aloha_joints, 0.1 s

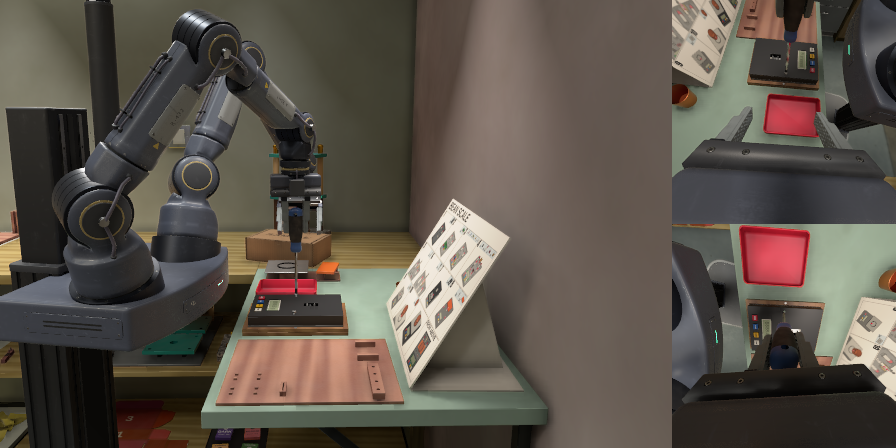R joints -45 48 15 90 -25 63 -38, 327 149 198, 0 -1 -100, 94 33 0, 33. L joints 31 16 -21 118 29 66 -150, 296 315 159, 14 -69 -71, -98 -20 0, 89. Torso joints 567. Base. Camera 616 -1023 443, -16 97 -19, 99 17 1
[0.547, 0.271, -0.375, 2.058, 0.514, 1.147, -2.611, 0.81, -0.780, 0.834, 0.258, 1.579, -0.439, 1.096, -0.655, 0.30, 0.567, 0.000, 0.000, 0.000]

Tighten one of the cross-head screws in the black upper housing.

[0.547, 0.271, -0.375, 2.058, 0.514, 1.148, -2.610, 0.81, -0.864, 0.824, 0.132, 1.584, -0.344, 1.063, -0.201, 0.00, 0.567, 0.000, 0.000, 0.000]
